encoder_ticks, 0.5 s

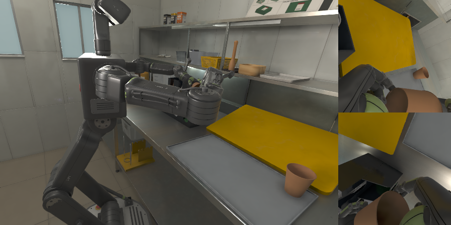R joints 85 46 -78 104 105 -50 140, 506 -18 288, 9 99 -7, 23 -8 -97, 96, tips 15 -11 123, 24 105 125, 6 105 125, -10 41 64, -22 39 58. L joints 83 51 -86 91 139 -38 45, 531 71 283, -31 -94 -17, -88 22 41, 38, tips 15 -8 125, 15 -79 126, 6 -43 70, -10 -41 62, -22 -39 57. Torso joints 466. Base. Camera 23 -849 512, 33 87 -36, 94 -33 6
3012,2573,1158,3231,3245,1474,3641,96,15,-11,123,24,105,125,6,105,125,-10,41,64,-22,39,58,2998,2630,1075,3087,3626,1615,2559,38,15,-8,125,15,-79,126,6,-43,70,-10,-41,62,-22,-39,57,466,0,0,2048

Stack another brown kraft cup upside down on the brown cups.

3000,2648,1191,3245,3298,1424,3556,96,15,-13,123,23,105,125,6,107,125,-10,40,66,-22,39,59,3023,2651,1081,3072,3614,1564,2556,34,15,-11,125,15,-77,126,6,-43,71,-10,-41,63,-21,-39,57,466,0,0,2048
